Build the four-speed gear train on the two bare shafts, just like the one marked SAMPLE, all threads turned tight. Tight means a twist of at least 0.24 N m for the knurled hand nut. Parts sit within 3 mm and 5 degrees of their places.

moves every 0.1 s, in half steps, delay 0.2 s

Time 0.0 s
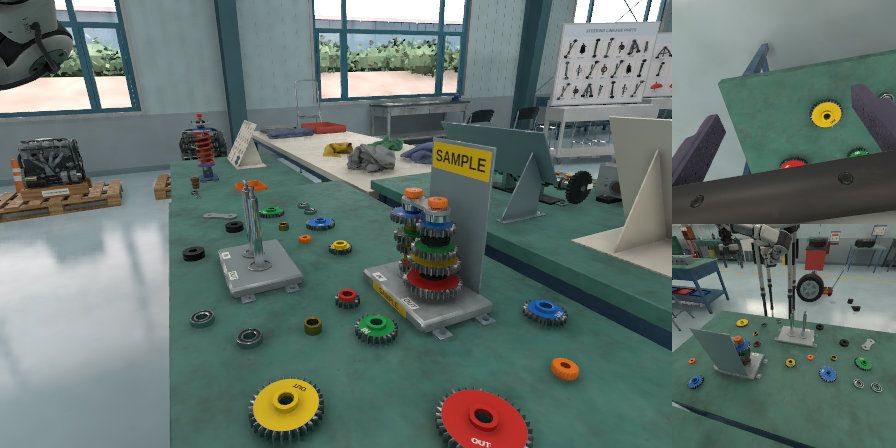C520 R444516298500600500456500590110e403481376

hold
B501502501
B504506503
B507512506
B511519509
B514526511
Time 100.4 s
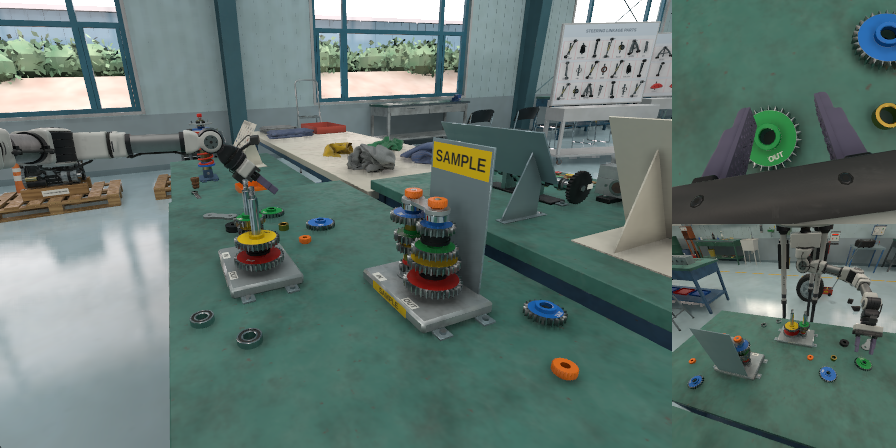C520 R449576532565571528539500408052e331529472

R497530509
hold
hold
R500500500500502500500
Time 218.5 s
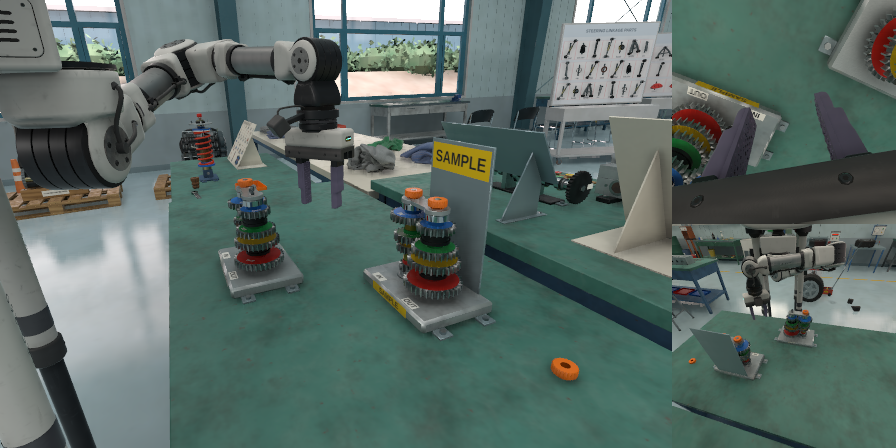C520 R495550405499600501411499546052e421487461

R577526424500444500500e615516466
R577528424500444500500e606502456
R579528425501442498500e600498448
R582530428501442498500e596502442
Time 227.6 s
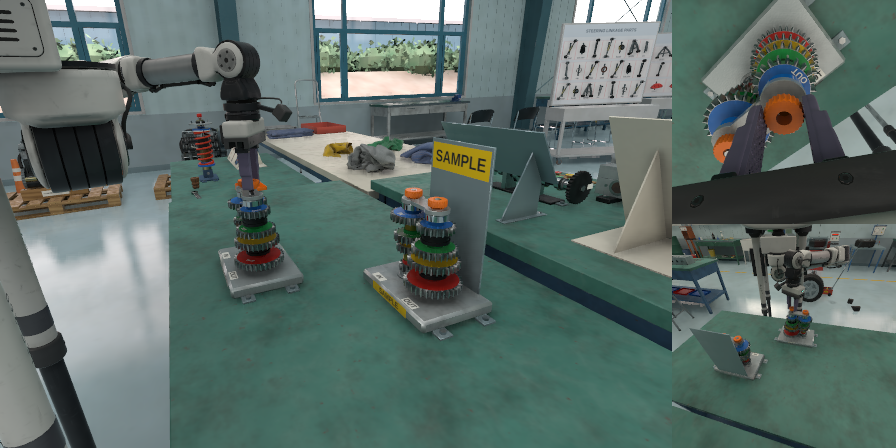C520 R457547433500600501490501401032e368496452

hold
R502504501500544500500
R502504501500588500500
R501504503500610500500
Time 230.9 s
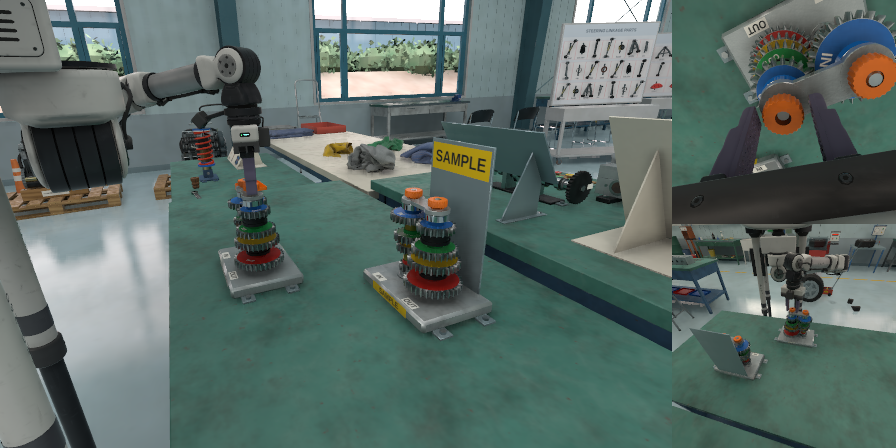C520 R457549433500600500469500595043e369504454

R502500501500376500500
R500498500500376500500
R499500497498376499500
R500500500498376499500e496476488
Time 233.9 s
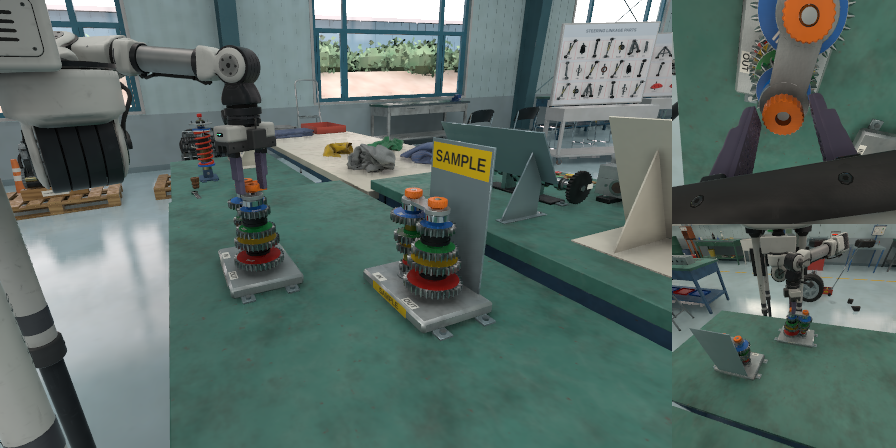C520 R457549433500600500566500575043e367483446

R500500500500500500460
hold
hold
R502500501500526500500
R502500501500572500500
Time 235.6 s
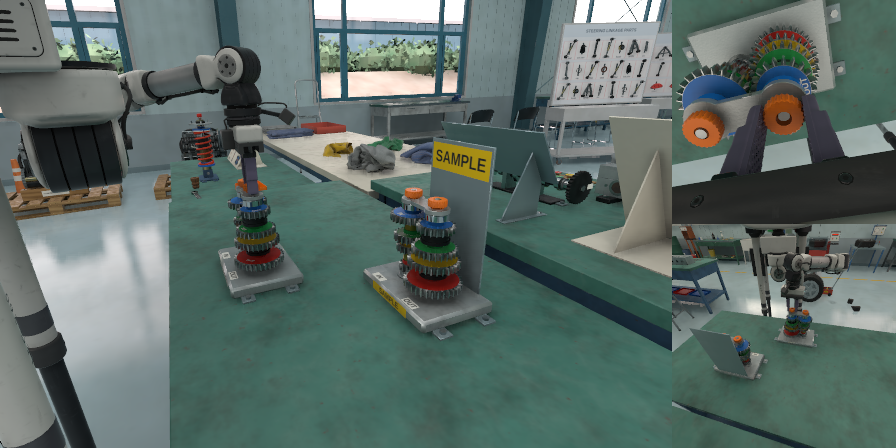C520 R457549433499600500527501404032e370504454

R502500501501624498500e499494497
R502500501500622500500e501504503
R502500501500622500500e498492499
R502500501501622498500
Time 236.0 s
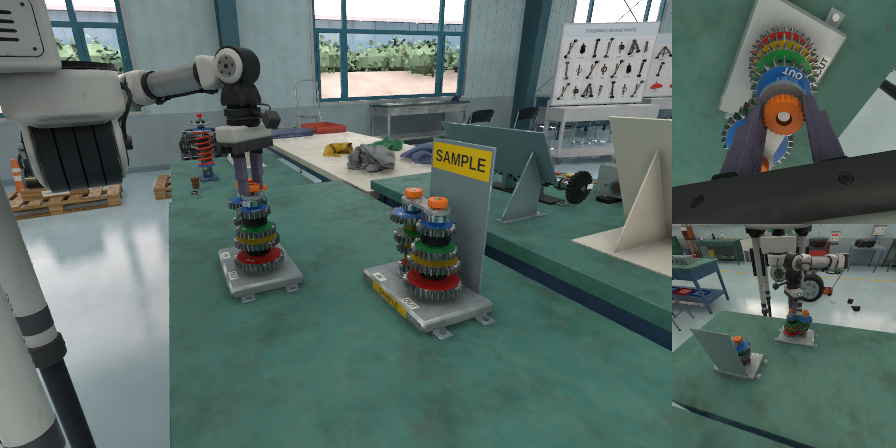C520 R457549433500600500444500417032e369504454

R502500501501622498500e498500499
R502500501500622500500e501504503
R502500501501622498500e497492497
R502500501501622498500e500504500
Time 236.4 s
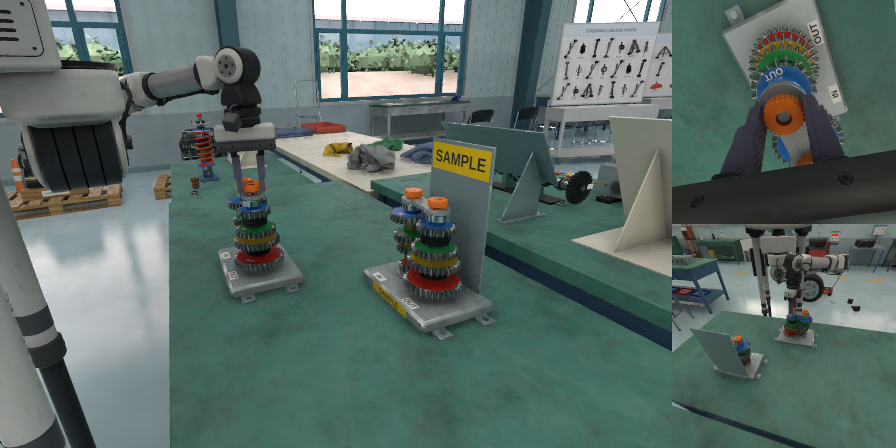C520 R457549433500600500401500489032e370505454

R502500501501622498500e497490497
R502500501501624498500e500502500
R500500500501622498500
R499498502501622498500
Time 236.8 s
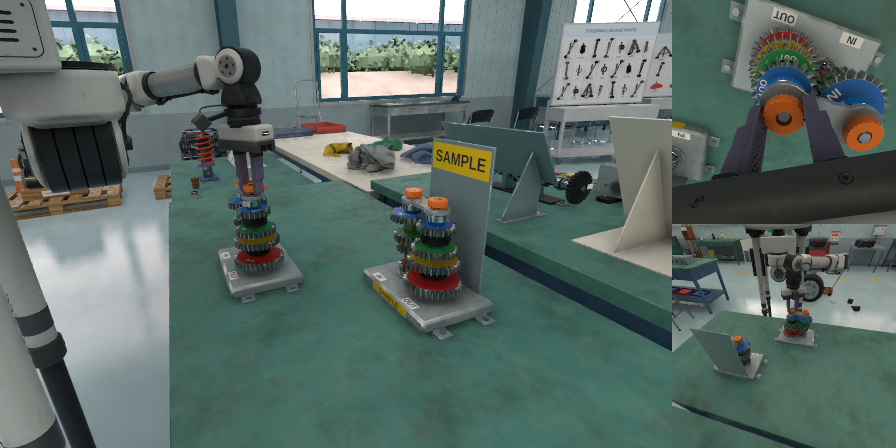C520 R457549433500600500427500568032e370504454

R499498502500596500500
R499498502500550500500
hold
R499498502500502500500
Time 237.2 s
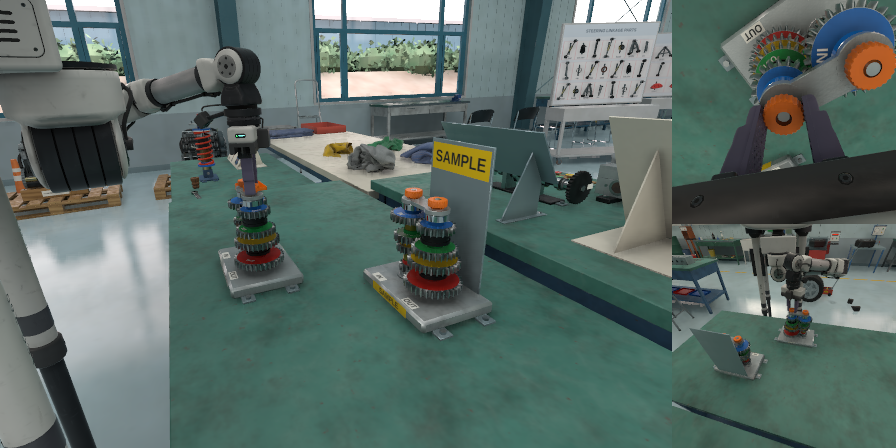C520 R457549433500600500499500600032e371511456

hold
hold
R499498502500498500511
hold
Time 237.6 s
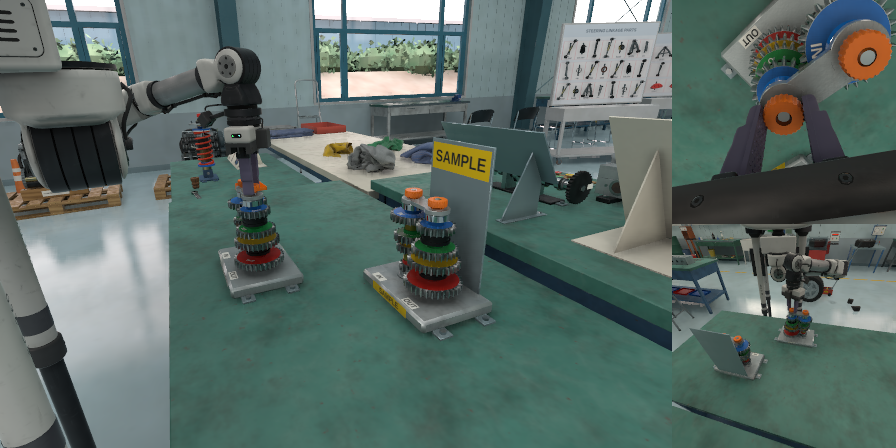C520 R457549433500600500506500600032e372512456

hold
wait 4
R500500500
R500500500500474500500
R500500500500428500500e491462490
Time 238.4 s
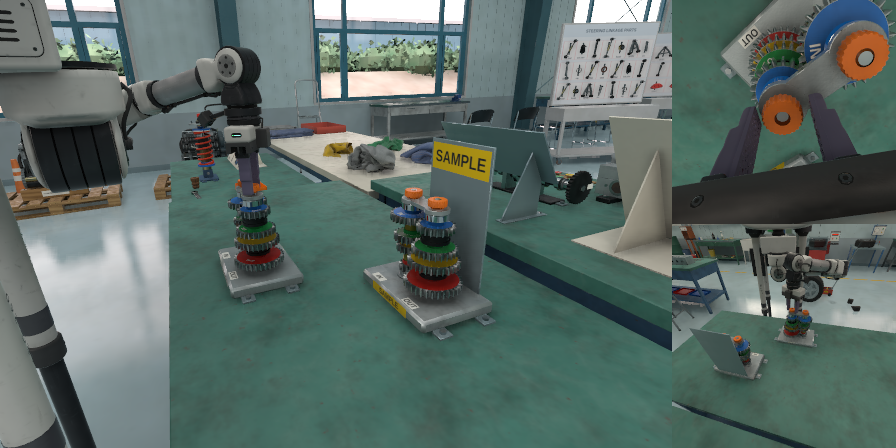C520 R457549433500600500505500600043e372512456

R500500500500392500500
R501500498500378500500
R501500498500376500500
R500500500499378502500
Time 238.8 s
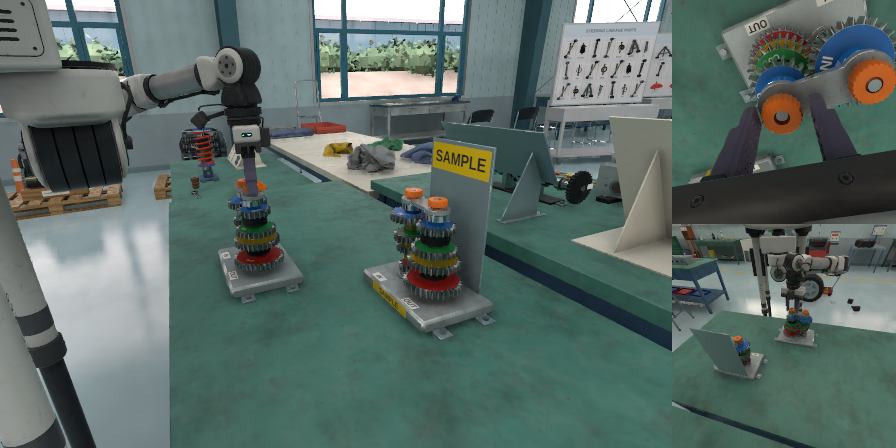C520 R457549433500600500463500593043e370506455

R500500500497378501500
R500500500498378499500
R500500500500376500500
R498500499500378500500
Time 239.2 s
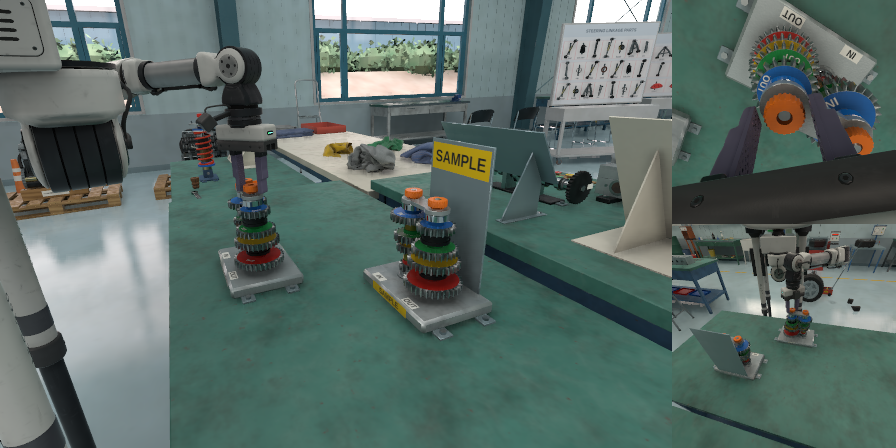C520 R457549433499600500405499532043e368495452

R500500500500378500500e494474487
R500500500500378500500e498502499
R502500501500376500500e502502501
R500500500500376500500e499504502
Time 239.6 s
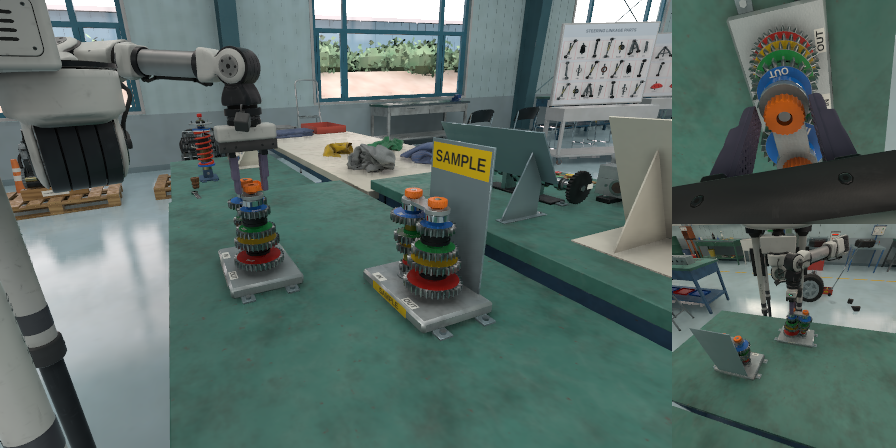C520 R457549433500600500409500458043e367486447

R500500500500378500500e498498499
R500500500498378499500e497506501
R500500500497376501500e499504502
R500500500499376502500e500498500
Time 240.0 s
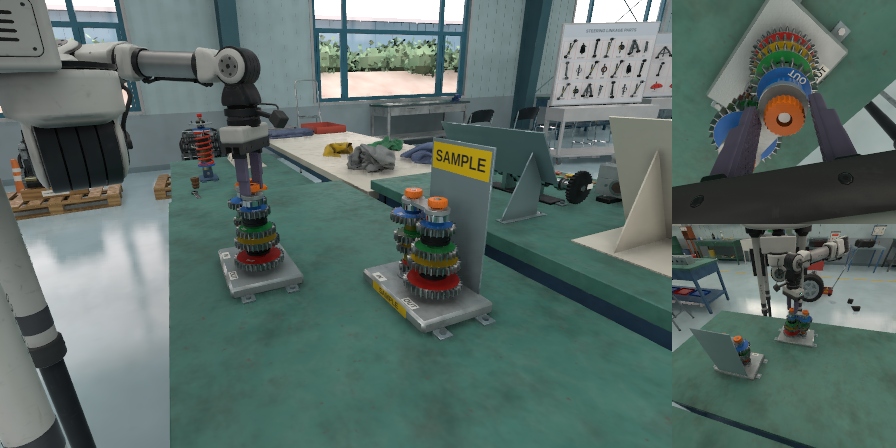C520 R457549433500600501484501401043e367487448

R500500500499378502500e501504503
R500500500500378500500e499498497
R500500500500378500500e500502500
R498500499499378502500e502488494
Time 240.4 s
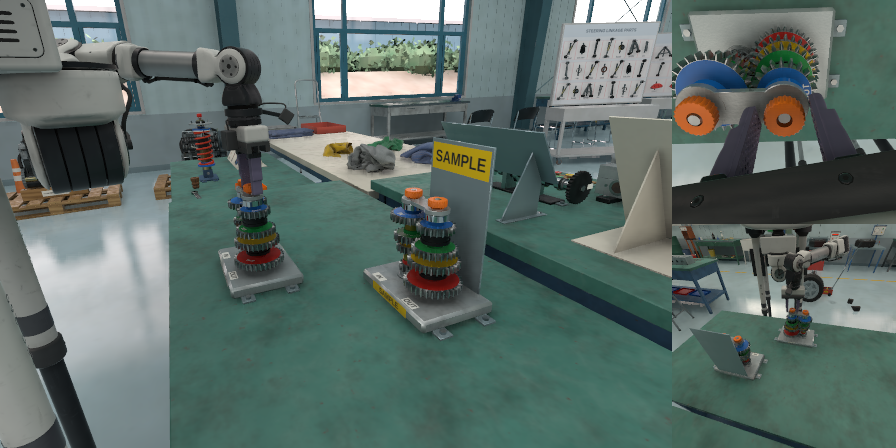C520 R457549433500600500565500424043e367487448

R501500498499378502500e502498501
R500500500500376500500e503500499
R500500500500376500500e500502500
R500500500499378502500
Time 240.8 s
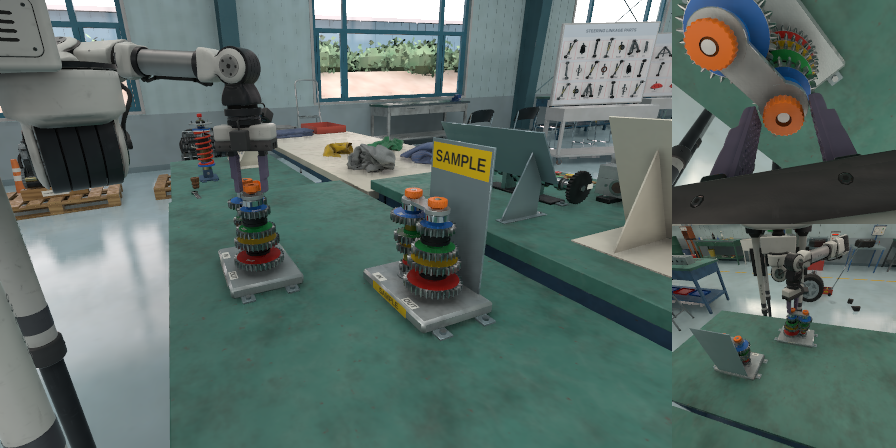C520 R457549433500600500600500501043e367486447

R500500500499404502500e503466486
R500500500500448500500
hold
hold
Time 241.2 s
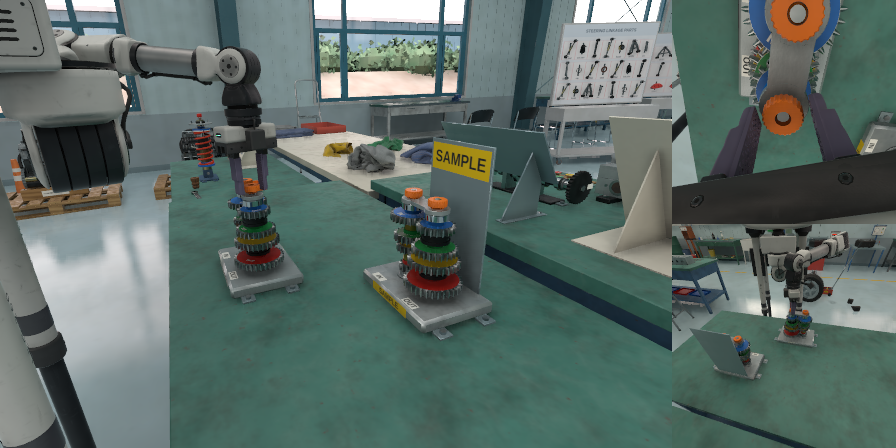C520 R457549433500600500573500569043e367482446

hold
R500500500500502500460
R500500500500500500460
R500500500500500500460
hold
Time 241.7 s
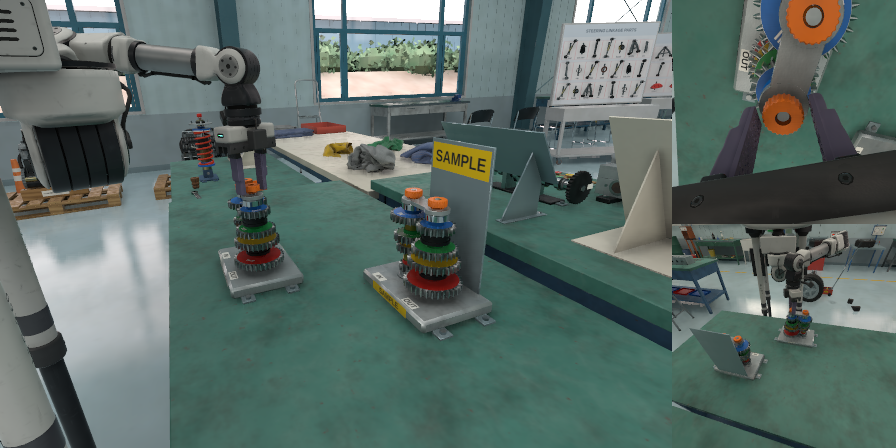C520 R457549433500600500563500577043e367482445

R500500500500500500462
hold
R500500500500526500500
R500500500502572501500
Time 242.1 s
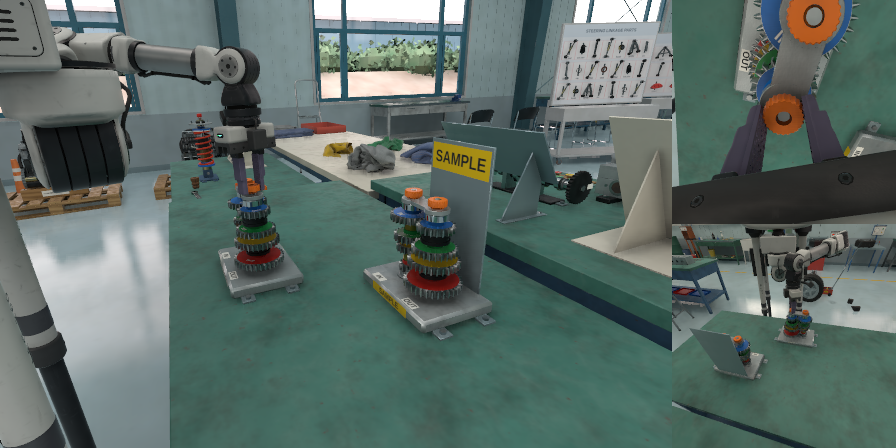C520 R457549433500600500563500577032e367482445

R499500502502608501500
R501500503501622498500
R501500503501622498500e506562524
R501500503501622498500
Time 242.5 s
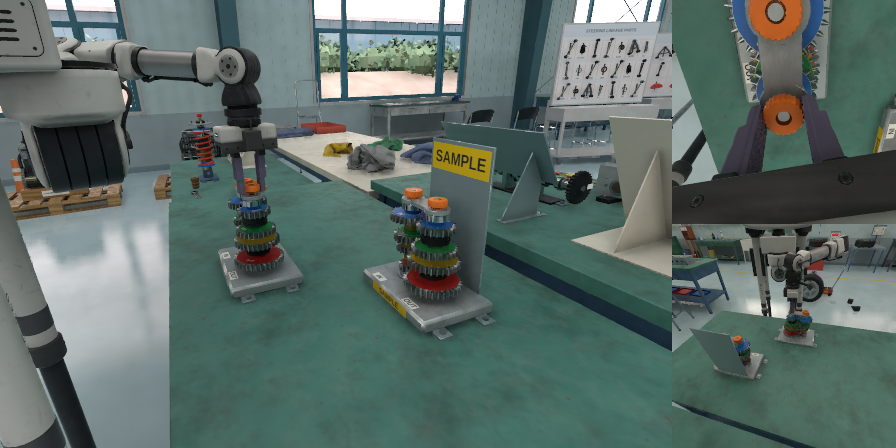C520 R457549433500600500584500554032e367487448

R501500503501622498500
R501500503501624498500
R501500503501624498500e507536511
R501500503501622498500e502520505
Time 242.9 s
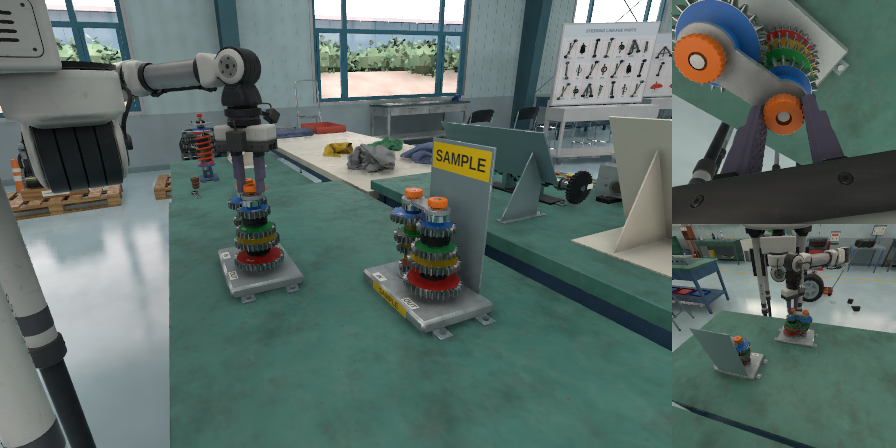C520 R457549433499600500592501460032e369499453

R503500503499622497500e503516503
R503500503499622497500e498504499
R504498501499622497500e497506501
R502498501499622497500e499496497
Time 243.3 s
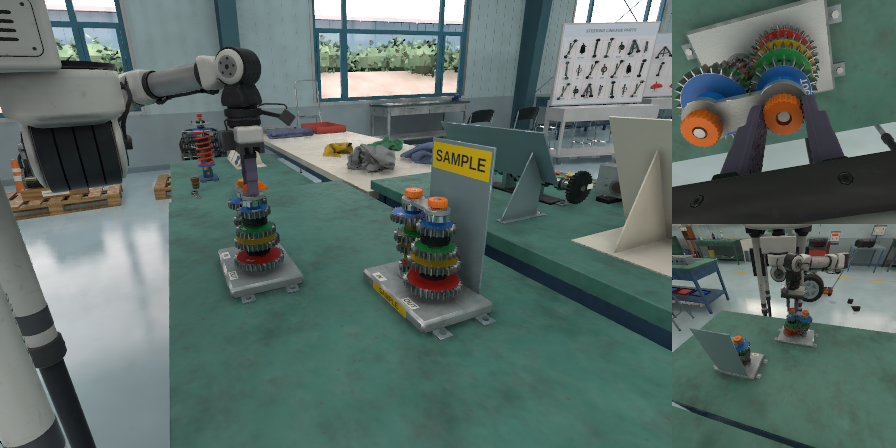C520 R457549433499600500529501404032e370504454

R502498501499624497500e498504499
R502498501499624497500e497494497
R502498501501622498500e498500499
R502498501501622498500e499492497
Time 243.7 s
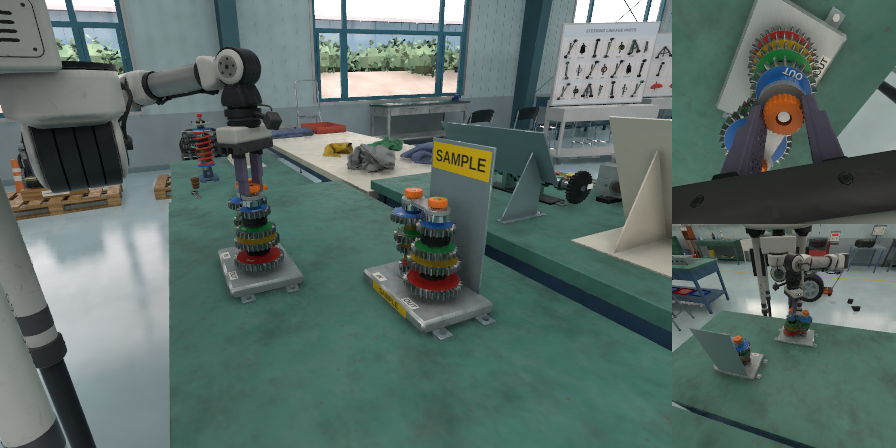C520 R457549433499600500446500416032e370504454

R502498501501622498500e501512503
R502498501501624498500e498500499
R502498501501624498500e500504500
R502498501501622498500e497490497
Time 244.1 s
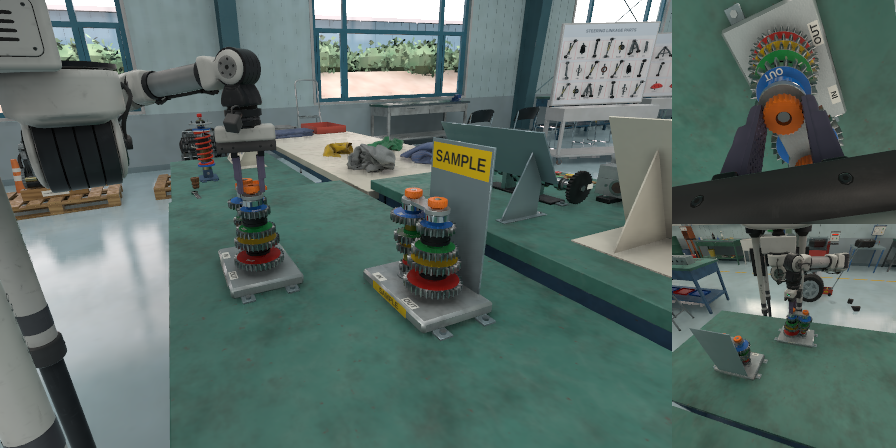C520 R457549433500600500401500487032e370505454

R500498500501622498500e500506500
R500498500501622498500e497494497
R500498500501624498500e498504499
R500498500501622498500
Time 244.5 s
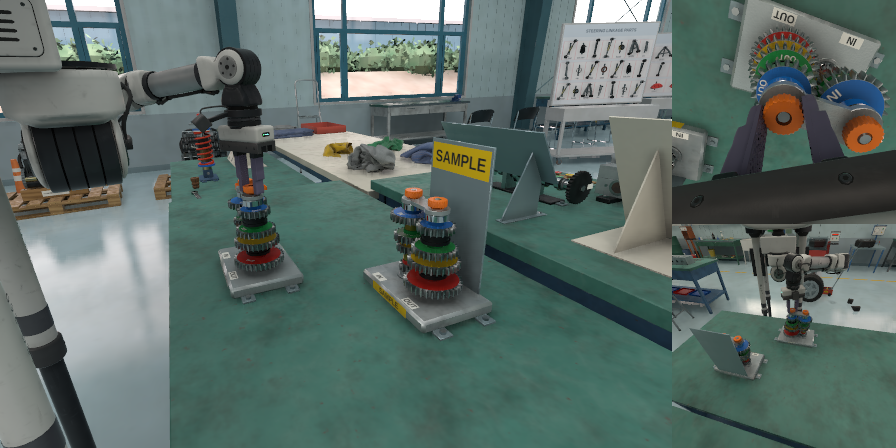C520 R457549433500600500426499567032e370505454

R500498500500596500500
R499498502500550500500
R499498502500516500500
hold
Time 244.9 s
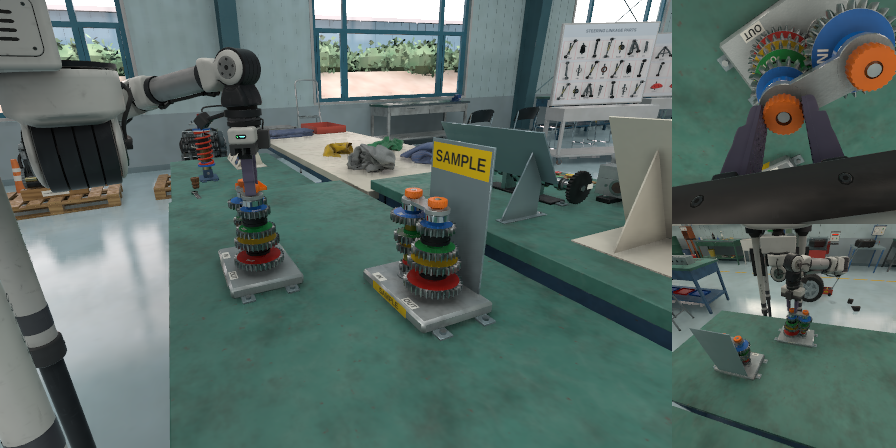C520 R457549433500600500498500600032e371509455

hold
R499498502500498500512
hold
hold
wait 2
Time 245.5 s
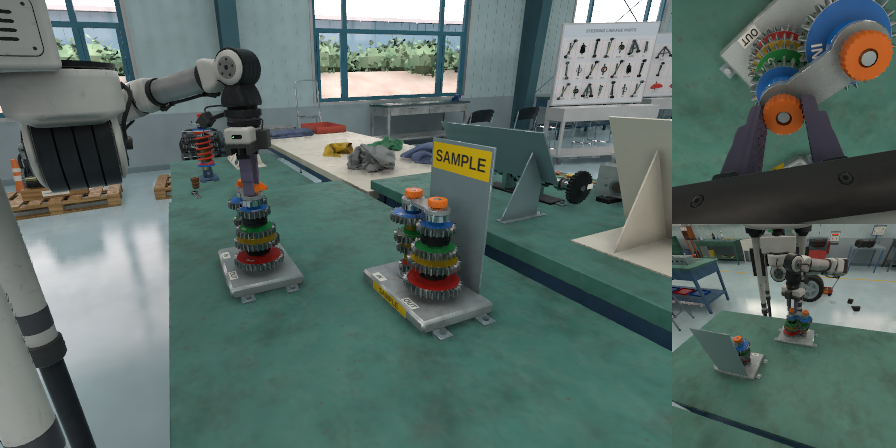C520 R457549433500600500505500600032e371510456

R500500500
R501500498500474500500
R501500498500428500500
R500500500498392499500e487450484
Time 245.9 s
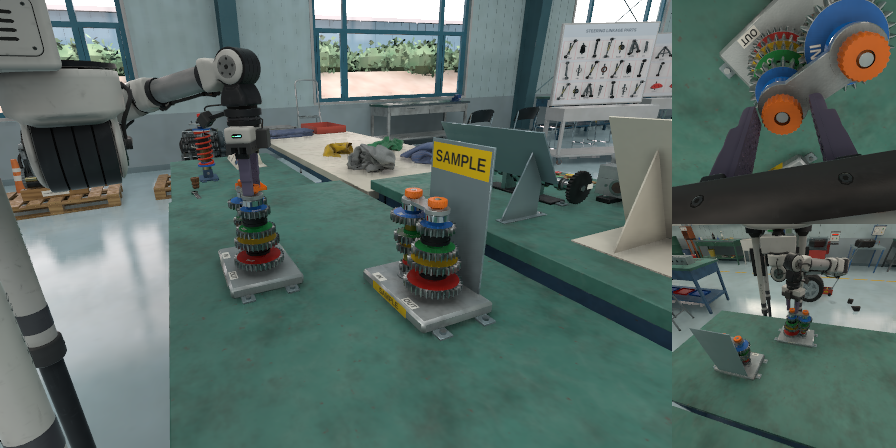C520 R457549433500600500503500600044e371509456

R500500500498378499500
R500500500499376502500
R500500500499376502500
R500500500500376500500
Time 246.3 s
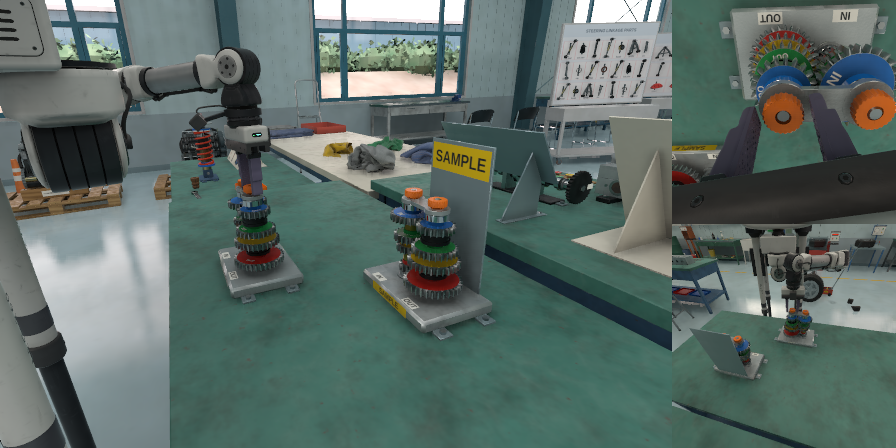C520 R457549433500600500435500576044e369501453

R498500499500376500500
R499500497498376499500
R500500500498376499500e499476487
R500500500500376500500e499498497
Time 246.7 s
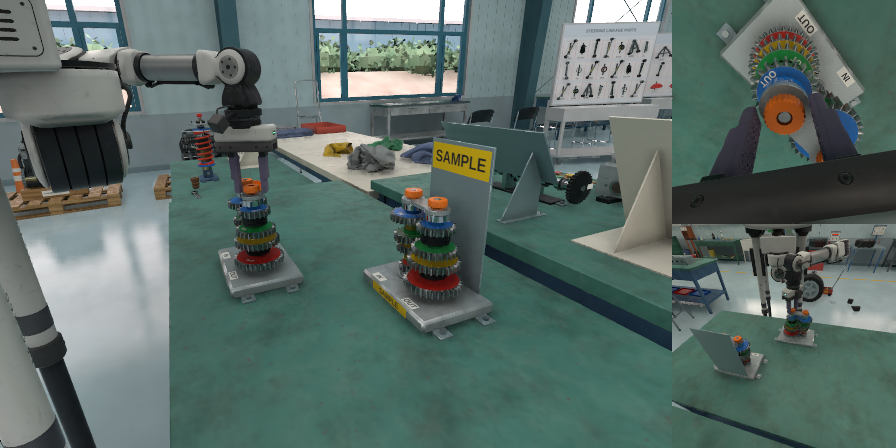C520 R457549433499600500400499498044e368490449

R502500501500376500500e500500500
R500500500500376500500e504504501
R500500500500376500500e500500500
R500500500500376500500e499506502
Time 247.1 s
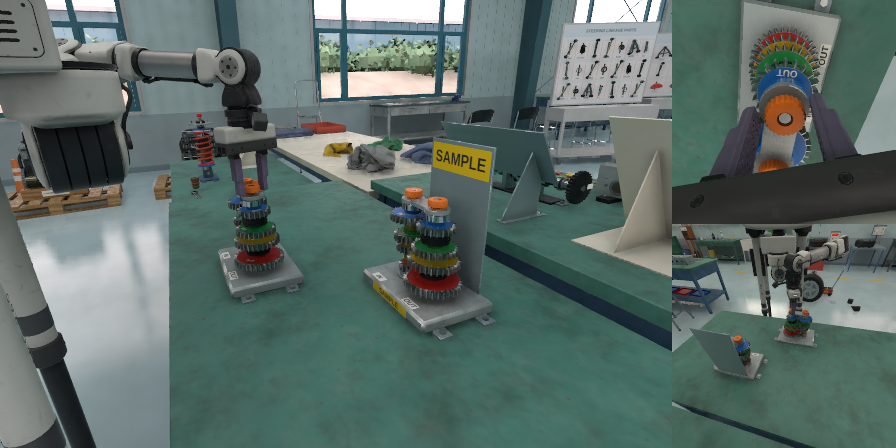C520 R457549433500600500438500422044e367486448

R500500500500376500500e500500500
R500500500500376500500e500500500
R500500500499376502500e499504504
R500500500497376501500e501498498
